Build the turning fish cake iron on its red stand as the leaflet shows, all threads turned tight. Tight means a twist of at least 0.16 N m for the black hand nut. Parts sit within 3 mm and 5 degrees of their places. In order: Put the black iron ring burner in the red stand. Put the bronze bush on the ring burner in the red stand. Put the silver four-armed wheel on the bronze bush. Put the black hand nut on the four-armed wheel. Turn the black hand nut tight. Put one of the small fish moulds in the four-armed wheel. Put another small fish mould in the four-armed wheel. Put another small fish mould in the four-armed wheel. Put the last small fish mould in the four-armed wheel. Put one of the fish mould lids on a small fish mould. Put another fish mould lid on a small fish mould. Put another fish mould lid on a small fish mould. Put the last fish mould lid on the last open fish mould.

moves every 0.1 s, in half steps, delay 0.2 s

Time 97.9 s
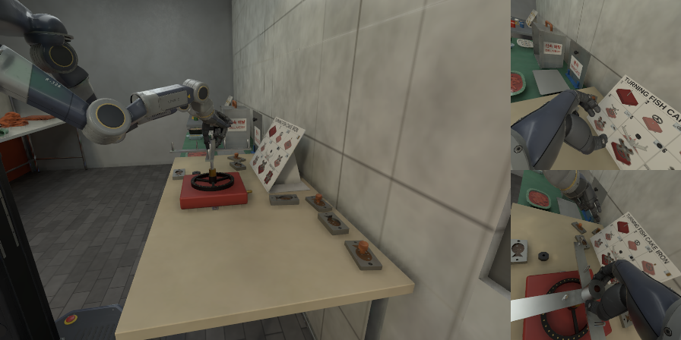C519 R459556492490599506549500587024t516526624i523568626m505564625r490543556l478542551e410521401 L468547559581558489486500401043t515482624i524425625m506425625r490460566l479460559e355544506

R497488495
R496488493
hold
hold
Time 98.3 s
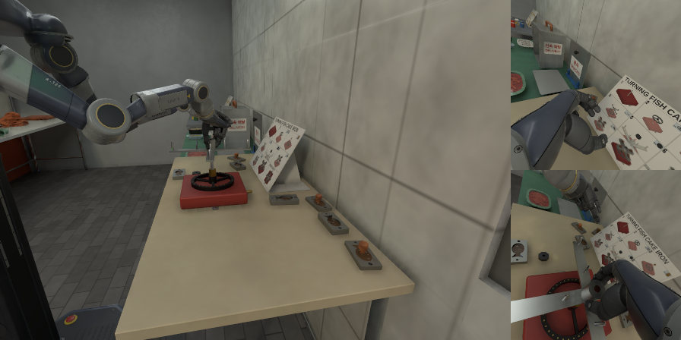C519 R459556491490599506549500587025t516526624i523568626m506564625r490543556l478542551e410521401 L468547559581558489486500401043t515482624i524425625m506425625r490460566l479460559e355544506

hold
R498494497500498500500
R499498498501494502500
R499500498503492501500
R498498497502492499500
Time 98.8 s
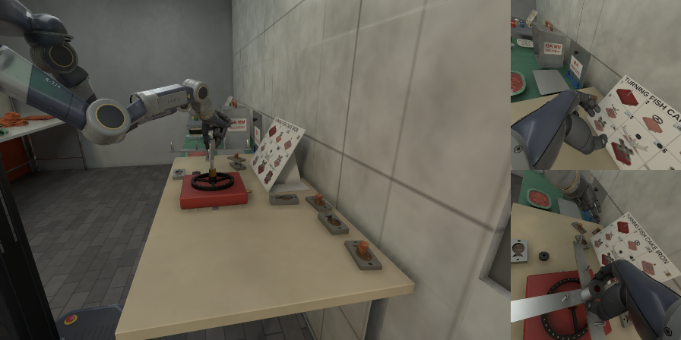C519 R459556491490599505549500587025t516526624i523568626m506564625r490543556l478542551e410521401 L468547559581558489486500401043t515482624i524425625m506425625r490460566l479460559e355544506

hold
hold
hold
R498492497t503535485i498477491
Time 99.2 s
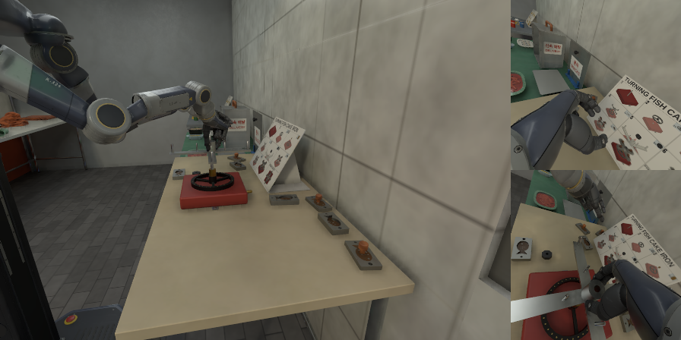C519 R459558491490599505544500590025t516526624i523568626m506564625r490543556l478542551e410521401 L468547559581558489486500401043t515482624i524425625m506425625r490460566l479460559e355544506

R498496497501500502500
R496498498
R496500498
R496502498
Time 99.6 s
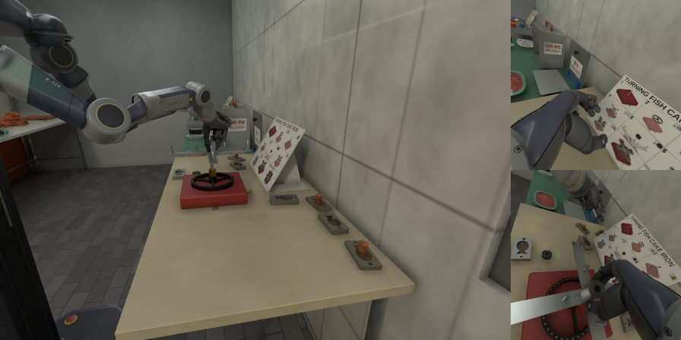C519 R459558491489599506544500590024t515526624i525567626m506564625r490543556l478542551e410521401 L468547559581558489486500401043t515482624i524425625m506425625r490460566l479460559e355544506

R498502497
R498500497
R497500495
R495500496
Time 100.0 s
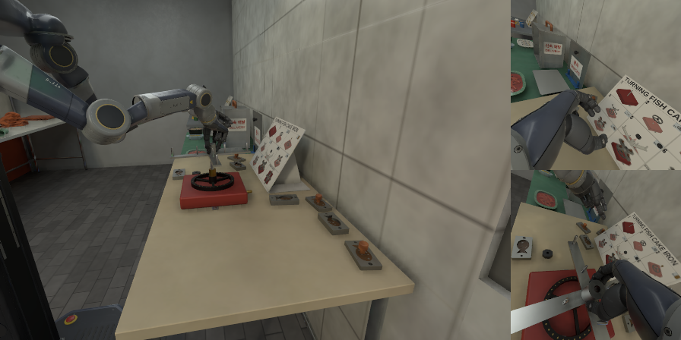C519 R459561491489599506544500590024t514526624i526567626m506565625r490543556l478542551e410522401 L468547559581558489486500401043t515482624i524425625m506425625r490460566l479460559e355544506

R498500497t507535485
R498498497
hold
hold
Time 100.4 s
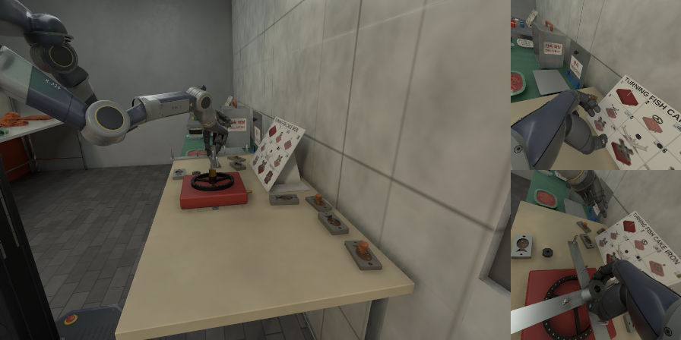C519 R459563491489599506544500590024t514526624i526567626m506565625r490543556l478542551e410522401 L468547559581558489486500401043t515482624i524425625m506425625r490460566l479460559e355544506

hold
R498506497502504499500
R496522498502508499500
R495538496500510500500
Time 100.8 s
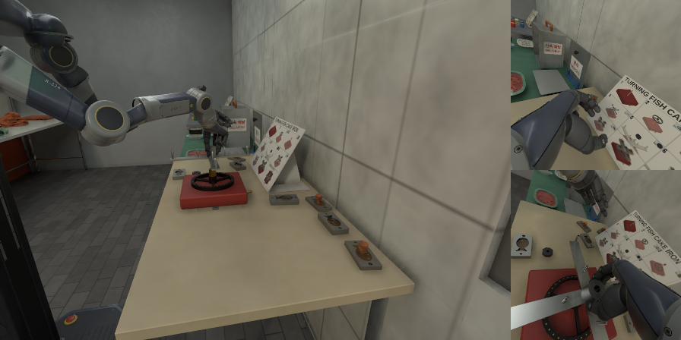C519 R459563491489599506544500590024t515526624i526567626m506565625r490543556l478542551e409522401 L468547559581558489486500401043t515482624i524425625m506425625r490460566l479460559e355544506

R498540497499512498500i495476491
R497532495
R498518497502504499500
R496502498
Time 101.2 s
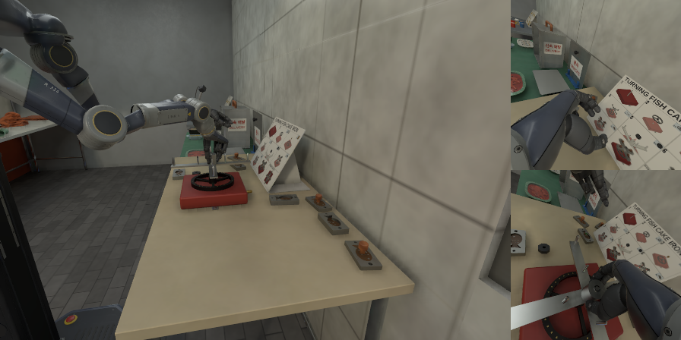C519 R459572491490599506551500586024t515526624i525567626m506565625r490543556l478542551e407525401 L468547559581558489486500401043t515482624i524425625m506425625r490460566l479460559e355544506

hold
hold
hold
R498500497501500502500t503519495i497487497m500493498
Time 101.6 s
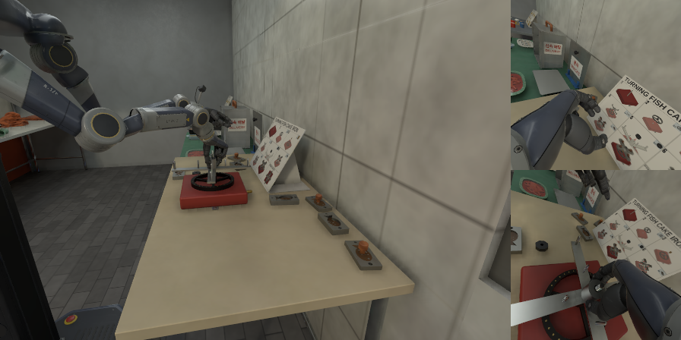C519 R459575491490599507552499585024t515526624i525567626m506565625r490543556l478542551e406526401 L468547559581558489486500401043t515482624i524425625m506425625r490460566l479460559e355544506

R498500497503500505500t500501500i500500501m500499500
R498498497504500507500t500499500i500502500m500502500
R500498496503500505500t500498499i500502499m500503499
R500498496503500505500t500497499i500503499m500504499
R499498494503500505500t500494499i500507499m500507500r500499502l500499501
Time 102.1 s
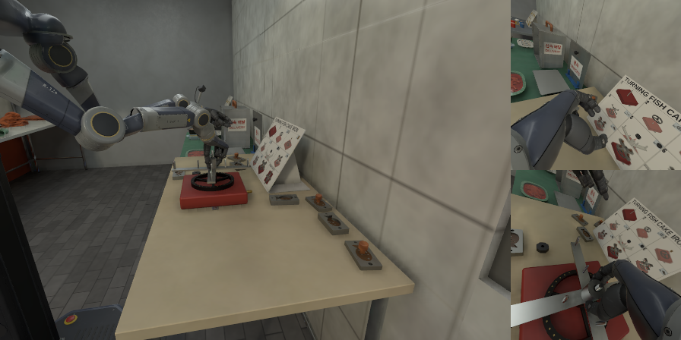C519 R459575491488599509552499585028t515524625i525569627m506566625r490543556l478542551e406526401 L468547559581557489486500401043t515482624i524425625m506425625r490460566l479460559e355544506

R497498495503500505500t500489500i500510500m500511501r500496503l500499503
R497498495503500505500t500492501i499508500m500509501r500499505l500499503
R498498497502500503500t500496501i499504500r500499503l501499505
Rm500502500r500500502
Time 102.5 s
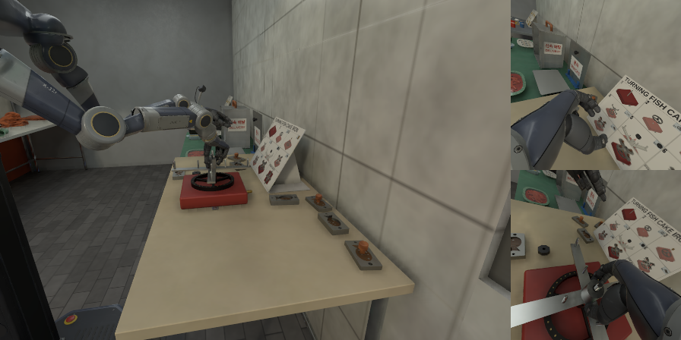C519 R459575491484598511552499585043t515517624i525576625m506574625r490541558l478541552e407526401 L468547559581557489486500401043t515482624i524425625m506425625r490460566l479460559e355544506

Rt500501500r500501504l500500503
R498498497r500501504l500500502
Ri500499500
Rr500499501
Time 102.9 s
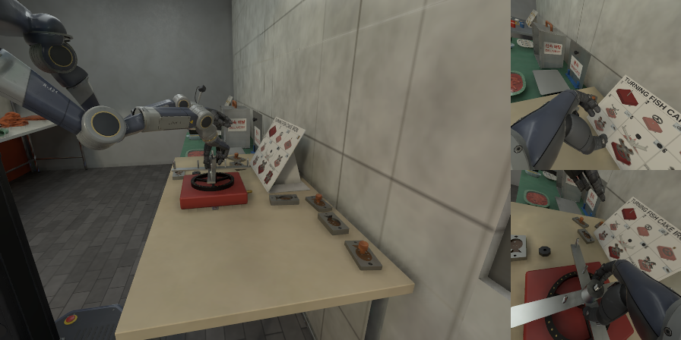C519 R459575491482598512552499585051t515513625i524580625m506579625r490541562l478540557e407525401 L468547559581557489486500401043t515482624i524425625m506425625r490460566l479460559e355544506

R498500497r500499501l500499501
hold
Rl501500501
Rr500500501
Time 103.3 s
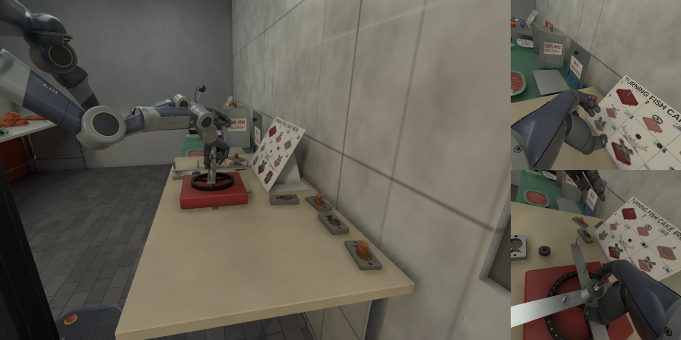C519 R459575491482598512552499585051t515514624i524579625m506579625r490541565l478539559e407525401 L468547559581557489486500401043t515482624i524425625m506425625r490460566l479460559e355544506

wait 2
Li499498501
Lt500507501i498491502m499509497
Lt500517501i495481501m498525479
Lt501524500i495477499m499530459
Lt501522498i494481497m502520460
Lm501506477
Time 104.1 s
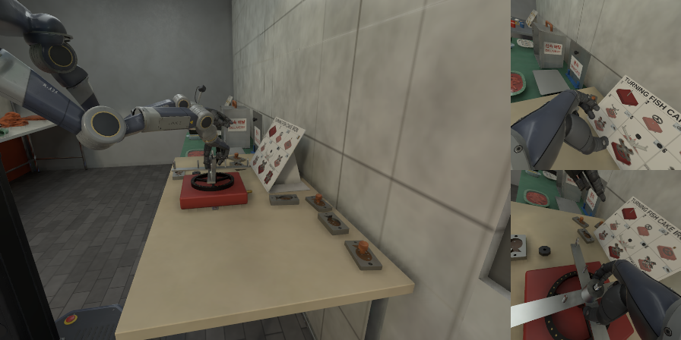C519 R459575491482598512552499585050t515514624i524579625m506579625r490541566l479539560e407525401 L468547559581557489486500401049t515490625i522414627m505438618r490460566l479460559e355544506

Lm501502492
Lm500500495
Lm500499496
R498488497 L490498494501502502500t499493501i499507501
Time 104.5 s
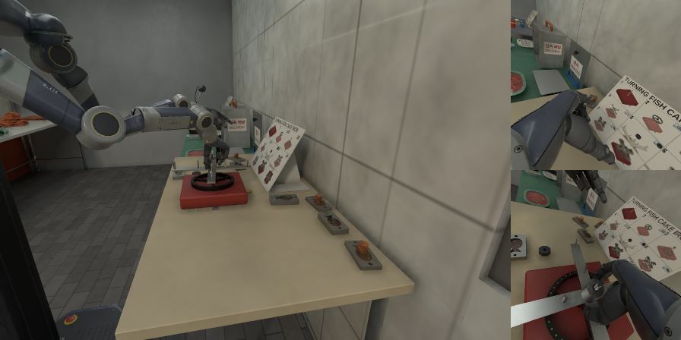C519 R459575491482598512552499585050t515514624i524579625m506579625r490541566l479539560e407525401 L468547559581557489486500401070t515511623i516395624m506457579r490460566l479460559e355544506

R500470496 L474502492501508506500t499489501i499511501
R509448488502506503500 L453508488504514514500t500486501i500514501
R525432471506514510500 L434512483505518520500t500488500i500513500
R540434458511520514500 L428518480505522525500t500489500i500505500
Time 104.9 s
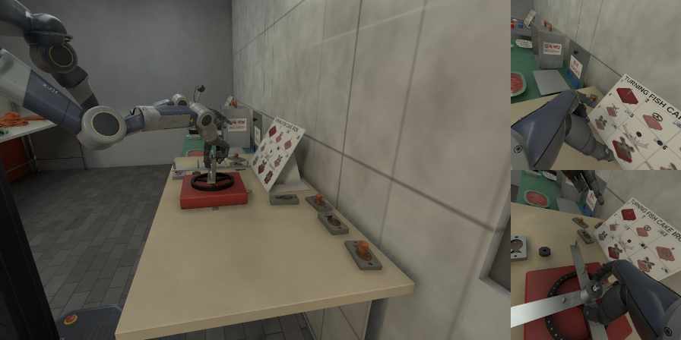C519 R459573491482598512552499585050t515514624i524579625m506579625r490541566l479539560e407525401 L466547558580559487484500401060t515505624i515403625m506456575r490460566l479460559e353545506

R548450448513524518500e522492471 L429528479507524528500t500495500i500506500m500500499
R552464443516528519500e518496468 L435536480510522529500t500497500
R555470444517528518500 L440544482511518531500t500496500i500505500
R552474443517528518500 L449548484512516532500t501487499i501512499m500500497r500500498l500500498
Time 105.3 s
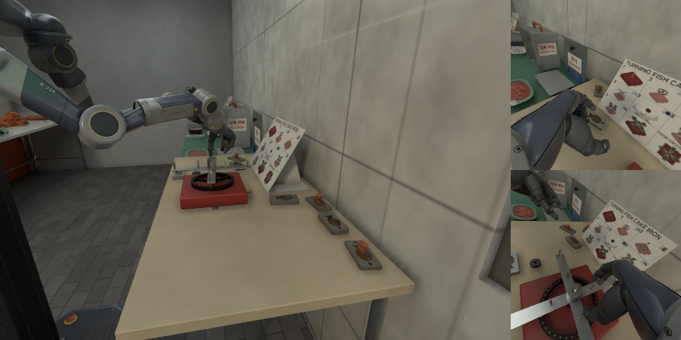C519 R467560484475594522564499577050t515514624i524579625m506579625r490541566l479539560e411524396 L451552555565573479469500405041t515491625i515414625m506456574r490460566l479460559e346547504

R551476444519528517500 L454552485514516531500t500499500i500503500m500500501r500499500l500501500e484504496
R551476444520528514500 L457558486514514531500i500496500r500500501
R551478444520528514500 L460562487517512532500m500500502r500500501
R550478443520528514500 L464562486517512532500
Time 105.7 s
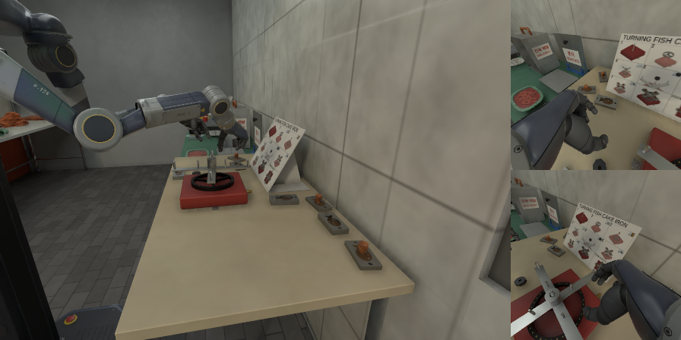C519 R479554473470586540579499561050t515514624i524579625m506579625r490541566l479539560e413525389 L438564551544587479457500410028t515483624i516424625m506456572r490460565l479461558e341549501

R550476443521528511500 L466564485517510532500t500501500
R550476443521528508500 L466562485517510529500
R547478442521530508500 L467560484519512528500
R539484440520530507500 L470550488517510525500
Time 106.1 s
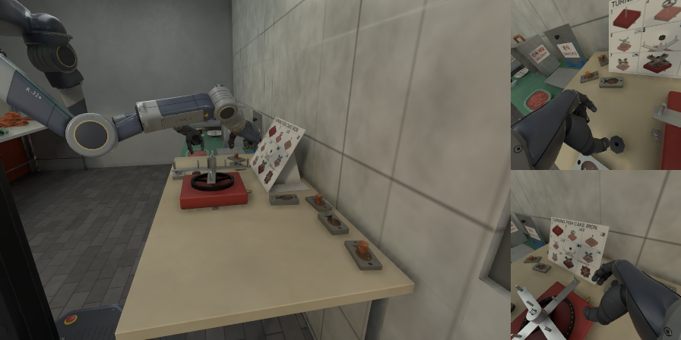C519 R491548461472576559590500543050t515514624i524579625m506579625r490541566l479539560e413526384 L429578549520597488449500414037t515489625i515417625m506456574r490460566l479461559e339550497

R531488435519532505500 L478536490512506516500
R524494430515534502500 L487522494508504509500
R514500426513534502500 L493512497
R505506425510534501500
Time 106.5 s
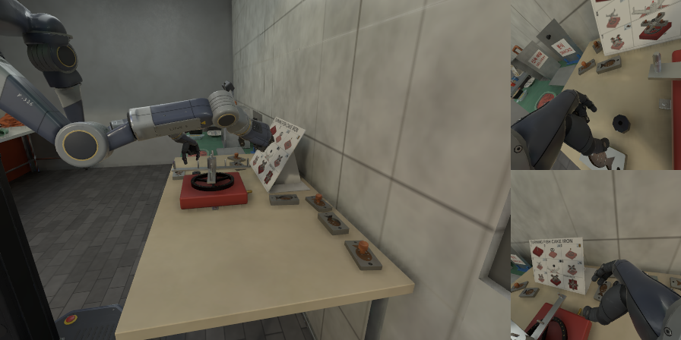C519 R501544449484564575598500521050t515514624i524579625m506579625r490541566l479539560e411530380 L423590547502600499443500418038t515489625i515417625m506456574r490460566l479461559e337552491

R496512423507536500500
R490518420504536500500
R482524418502536499500
R477526418500538500500
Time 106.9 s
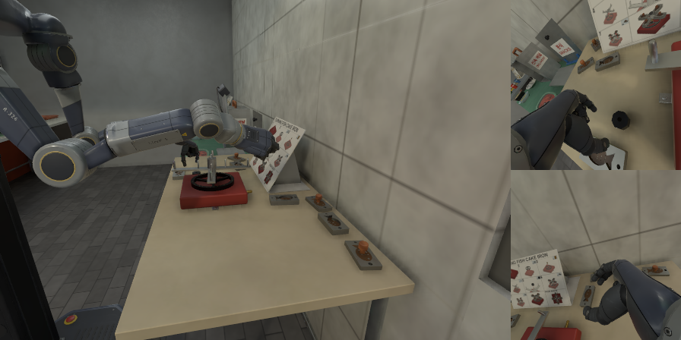C519 R503546433505558581600500494050t515514624i524579625m506579625r490541566l479539560e401539375 L422591547500600500442500418038t515489625i515417625m506456574r490460566l479461559e337552491

R475526419500536500500 L499500498
R478524420500536500500
R478526420500536500500
R479526422500536500500
